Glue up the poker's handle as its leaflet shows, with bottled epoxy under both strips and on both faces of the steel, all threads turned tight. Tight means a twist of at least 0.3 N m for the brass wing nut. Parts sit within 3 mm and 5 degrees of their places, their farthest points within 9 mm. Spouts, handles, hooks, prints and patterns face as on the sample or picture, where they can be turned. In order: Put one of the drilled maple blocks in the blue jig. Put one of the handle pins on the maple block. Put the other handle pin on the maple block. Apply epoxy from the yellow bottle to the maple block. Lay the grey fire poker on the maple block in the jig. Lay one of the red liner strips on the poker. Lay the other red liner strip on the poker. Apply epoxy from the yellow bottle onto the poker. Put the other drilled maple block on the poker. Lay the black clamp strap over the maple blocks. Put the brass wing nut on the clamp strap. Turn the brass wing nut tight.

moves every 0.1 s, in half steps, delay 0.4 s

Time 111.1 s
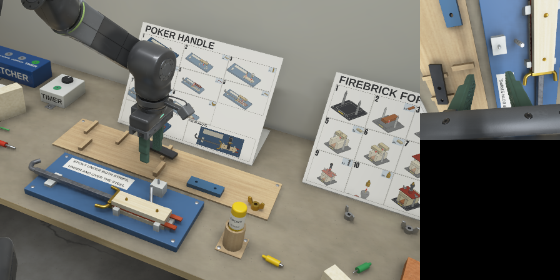C536 R482665467500600499455499411044e432541424

R503548571
R500562547502504499500
R499554522
R500536506
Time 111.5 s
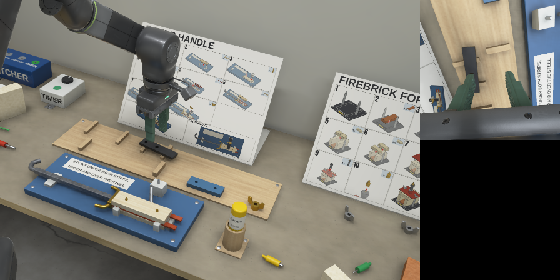C536 R483668488500600499450499413044e434551436

R500518500
hold
hold
hold
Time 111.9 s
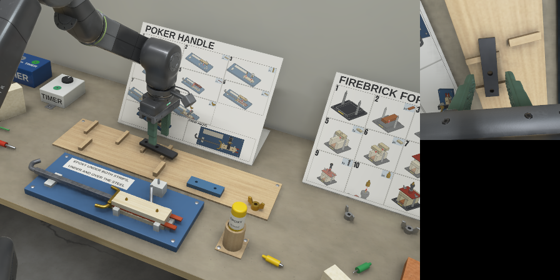C536 R484679495500600499449499414044e436559444

R499512496
R499524496
R499530496
R499526496
R499514496
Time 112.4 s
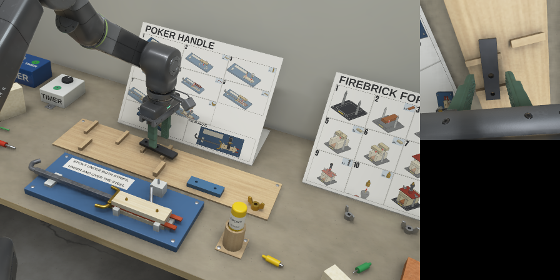C536 R484680495500600500449500414044e436560444

hold
hold
R497498499500500500460
R497498499500500500460
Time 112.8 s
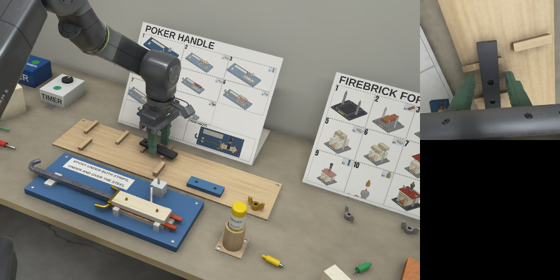C536 R484686495500600500449500414044e438563446

R499498498500500500460
R499498498500500500467
hold
hold
R499496498
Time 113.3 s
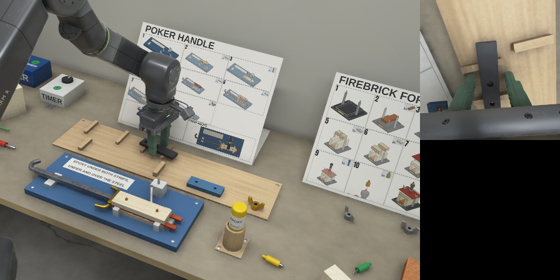C536 R484686495500600500449500414025e438563446

R499480496
R500460494500502500500
R499444481500512500500
R499440468500524500500
R499450456500532500500
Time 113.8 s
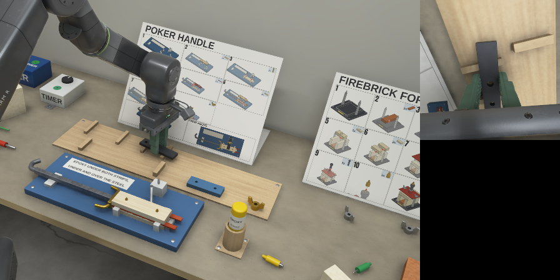C536 R484685495500600500449499414025e437563446

R499466451500536500500
R499480451500538500500
R500486453500538500500
R500488453500538500500
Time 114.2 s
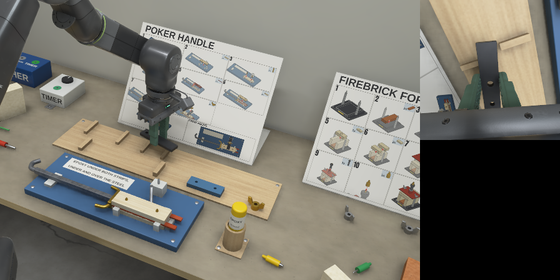C536 R484674489500600500436499423025e435554439

R499490451500536500500
R498492449499536498500
R499494451499536498500
R499494451500536500500
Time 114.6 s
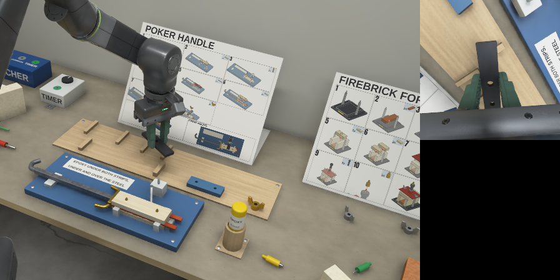C536 R484671479499600500417499444025e435549433

R499494451500538500500
R499494451500538500500
R499494451500536500500
R497494452500536500500
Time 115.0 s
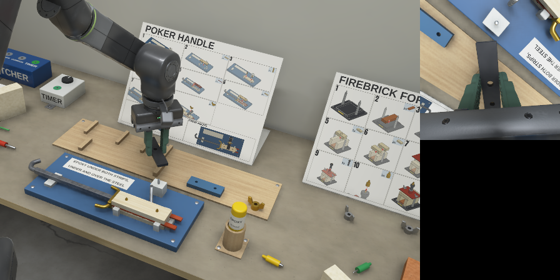C536 R484670469500600500405500467025e435545427

R499492451500536500500
R499494451500536500500
R500496453500538500500
R499498451498538501500
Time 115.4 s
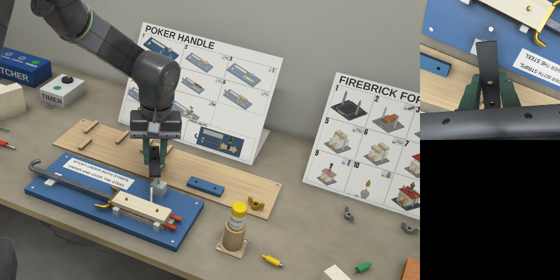C536 R484670459500600500400500495025e435541422

R498500454497536499500
R499508462499528498500
R499512473500520500500
R499510485500510500500
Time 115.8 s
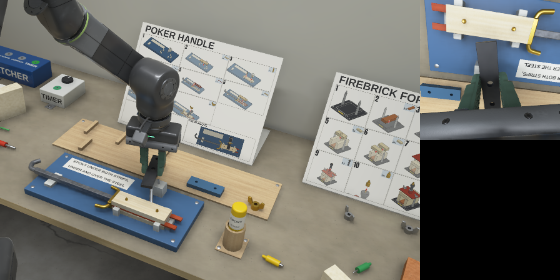C536 R484669449499600500403499522025e435538417

hold
hold
hold
R498506501
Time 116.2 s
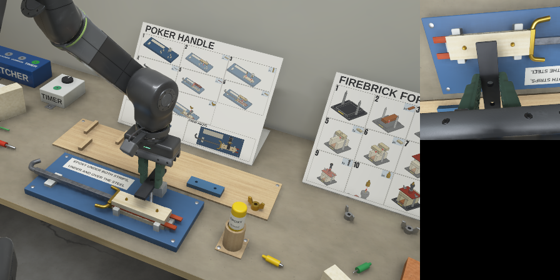C536 R484671443500600500407500537025e436538415

R498516501
R498522501
R499522498
R497520499
R497518499
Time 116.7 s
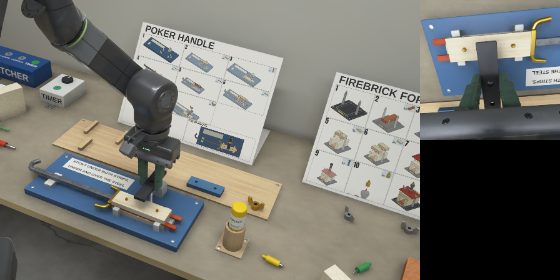C536 R483673444500600500407500537025e437539417

hold
R499502498
hold
hold
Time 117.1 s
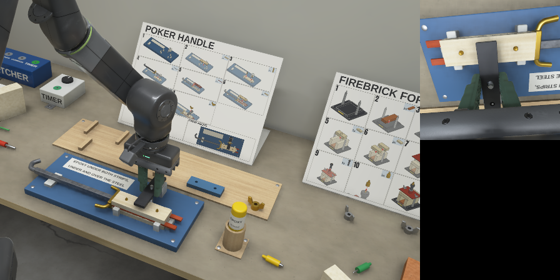C536 R483678444500600500407500537025e439542419

R499500498500502500531
hold
hold
hold
hold
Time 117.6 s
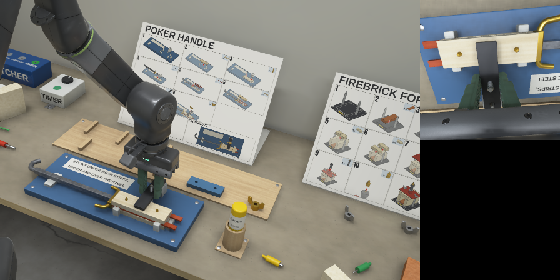C536 R483678444500600500407500537025e440542419

hold
hold
hold
hold
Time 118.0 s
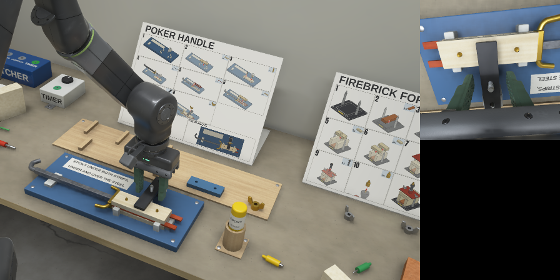C536 R484679443500600500407500538056e440542419

hold
R498480501
R502462499
R520452501
R544454503500504500500
R575466507500508500500
R597480509500510500500
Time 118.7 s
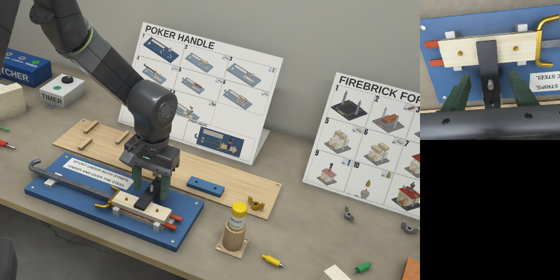C536 R484674444500600500407500538056e438540417

R610494511500510500500
R612498510500510500500
R612498510500510500500
R610500511501510497500
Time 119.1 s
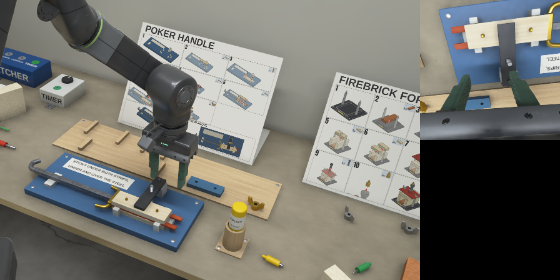C536 R498668445500600500409500542056e443541415

R610504511501510497500
R608510509499510498500
R595528508500510500500
R575546507502508499500
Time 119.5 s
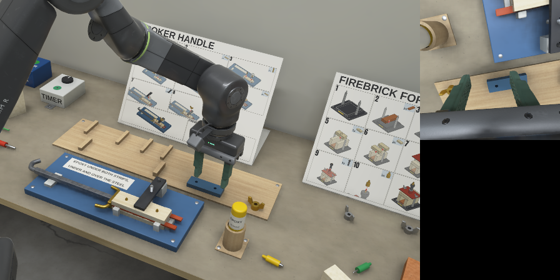C536 R526668447499600500413500550056e456552417

R544548503
R517538500
R502520499499500498500
hold
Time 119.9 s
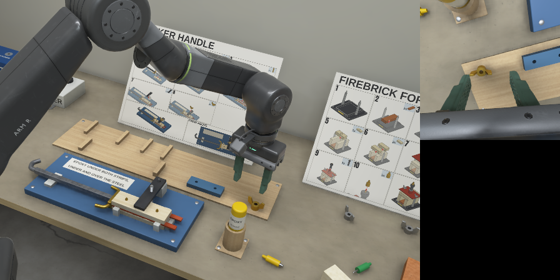C536 R543674449499600500416499555056e470566419

hold
hold
R497514499
R497530499
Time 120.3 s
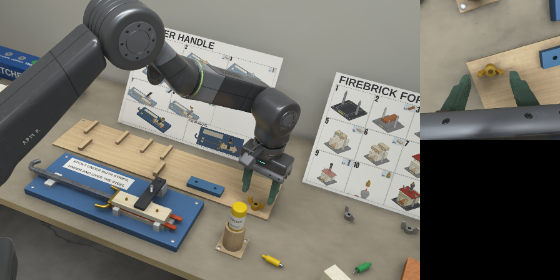C536 R546679449500600500417500555056e472571421

R497536499
R497530499
R497516499
hold
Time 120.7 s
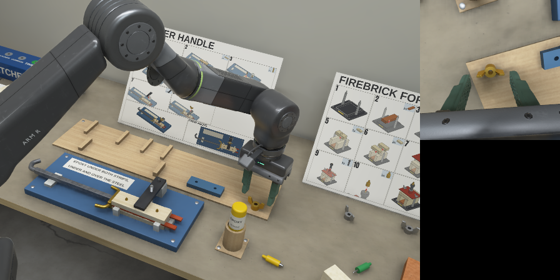C536 R546682449500600500417500555056e473572421

hold
R497498499500500500460
R499498498500500500460
R500498500500500500460
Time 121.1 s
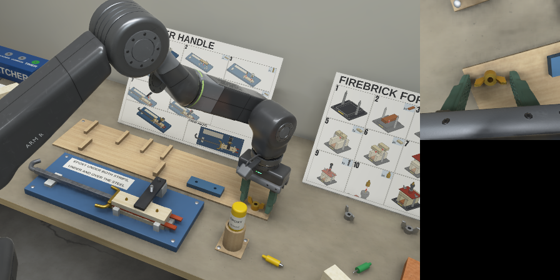C536 R545686449500600500416500555056e474574422

hold
R497500499500500500460
R497500499500500500490
R497496499500500500490
R497482499500500500490
R493462498500498500500
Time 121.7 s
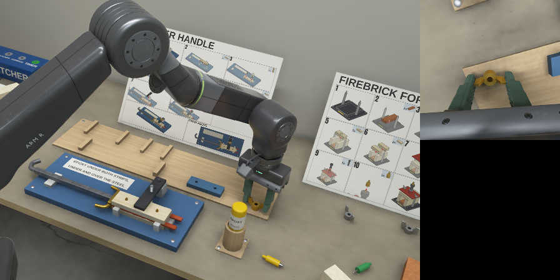C536 R546686449500600500416500555042e474575422

R471450498502488499500
R447450496502476499500
R427460493500466500500
R421472493498462501500
R417480494500462500500
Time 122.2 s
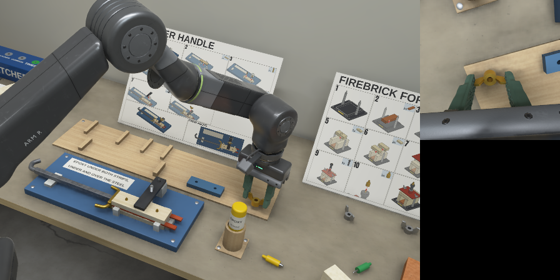C536 R543680449500600500415500552042e471569421

R418482492500462500500
R416482492500462500500
R418484492500460500500
R419484494501460502500
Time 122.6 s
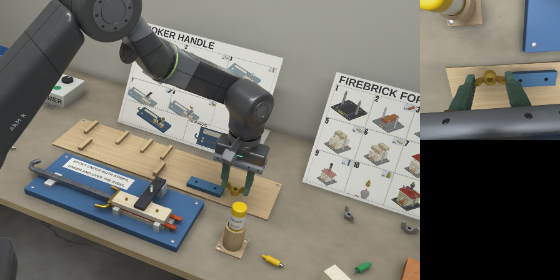C536 R527674448500600500404500528042e461557419

R418484492499462503500
R416484492498462501500
R416484492500462500500
R419486494500462500500
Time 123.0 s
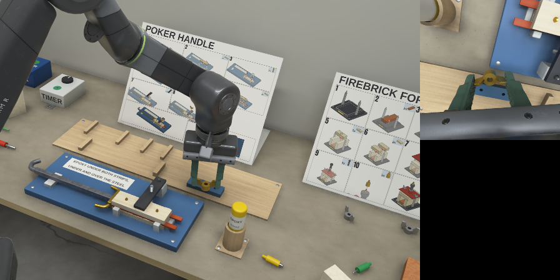C536 R510671446500600500400500499042e450547417

R423492494500464500500
R440502494501472502500
R464510494501484502500
R484510497500492500500
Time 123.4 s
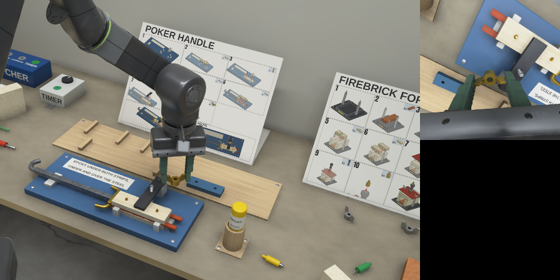C536 R493668445500600500404500471042e439539415

R494502500500498500500
R497498499
hold
R499500498
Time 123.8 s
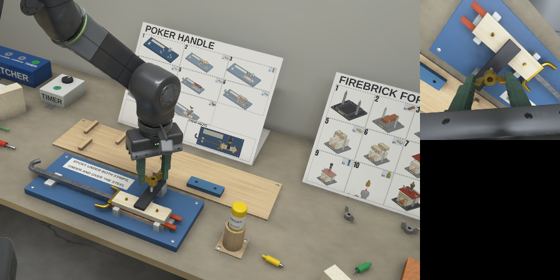C536 R484669445500600500409500458042e435537415

R500506500
R498512501500498500500
R497512499
R497510499
R499510498
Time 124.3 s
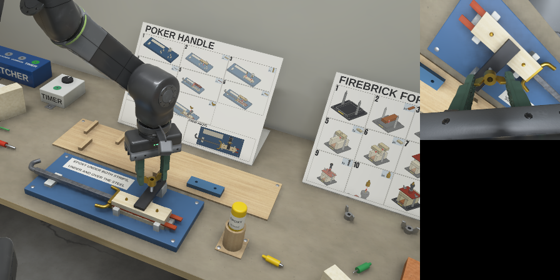C536 R484669445500600500409500458042e436538415

R500508500
R499504498
hold
hold
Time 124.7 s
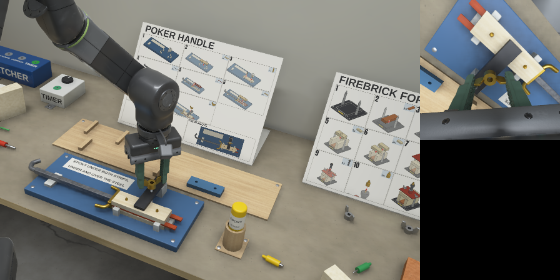C536 R484672445499600500410499457042e437539417

R499500498500532500500
R499500498500564500500
R499500498500588500500
R499500498500600500500
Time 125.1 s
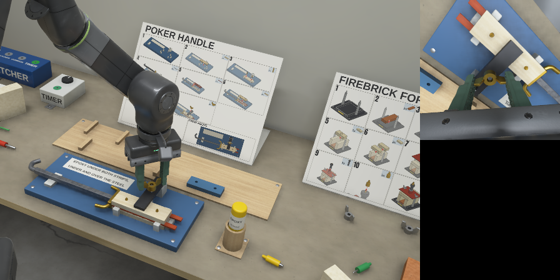C536 R484673445499600500410499457042e437539417

R499500498500594500500
R499500498500578500500
R499500498500546500500
hold
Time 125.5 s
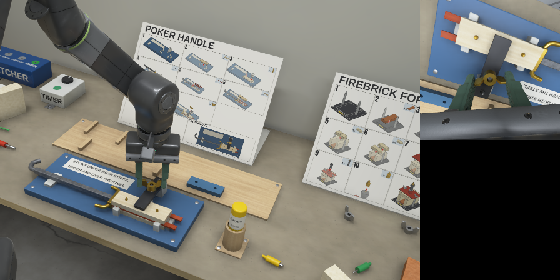C536 R484673445499600500401499514042e437539417

R499500498500502500500
hold
R499500498500500500522
hold
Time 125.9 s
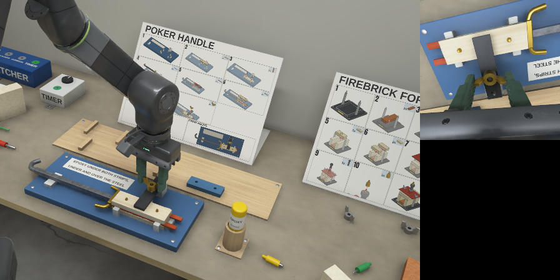C536 R484673445500600500413499549042e437539417

hold
hold
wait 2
R498498501499496498500
R500494511499486498500
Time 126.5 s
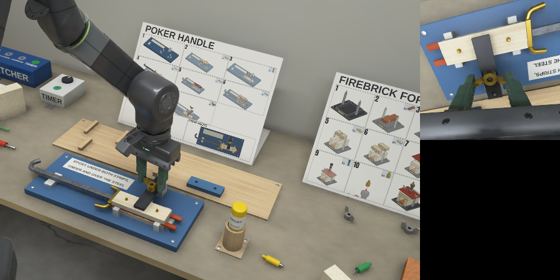C536 R484673445499600500413499550064e437539417

R499490522500476500500
R487490524500470500500
R473494514500470500500
R471496485500470500500
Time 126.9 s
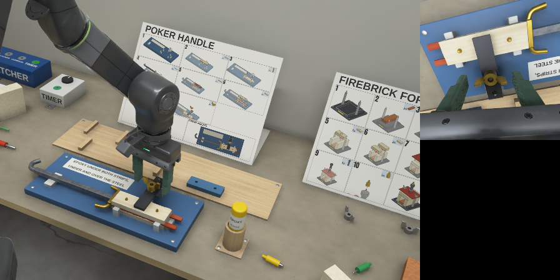C536 R484673445500600500412500548064e437539417

R477498460500470500500
R475498454500470500500
R467498461500470500500
R460498478500470500500
